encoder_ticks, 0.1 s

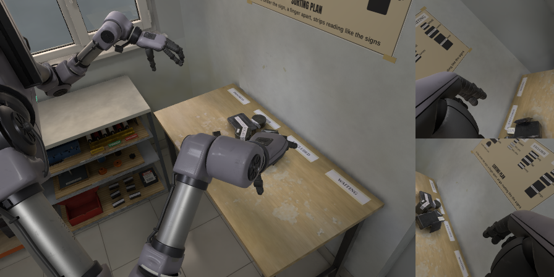R joints 8 44 131 53 -72 -9, 498 -311 569, 31 2 -95, 75 61 26, 96, tips 15 -12 123, 26 105 124, 5 106 125, -16 106 122, -40 102 103. L joints 8 44 131 53 -72 -9, 498 309 570, 31 -3 -95, -75 61 -26, 96, tips 15 12 123, 26 -105 124, 5 -106 125, -16 -106 122, -40 -102 103. Torso joints 735. Base. Camera 200 -676 1075, 30 69 -66, 88 -47 -9
2135,2544,3537,2647,1228,1950,96,15,-12,123,26,105,124,5,106,125,-16,106,122,-40,102,103,2137,2546,3536,2654,1230,1949,96,15,12,123,26,-105,124,5,-106,125,-16,-106,122,-40,-102,103,735,0,0,2048

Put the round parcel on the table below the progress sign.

2141,2539,3535,2646,1223,1948,96,15,-12,123,26,105,124,5,106,125,-16,106,122,-40,102,103,2140,2547,3534,2655,1230,1948,96,15,12,123,26,-105,124,5,-106,125,-16,-106,122,-40,-102,103,735,16,11,2048
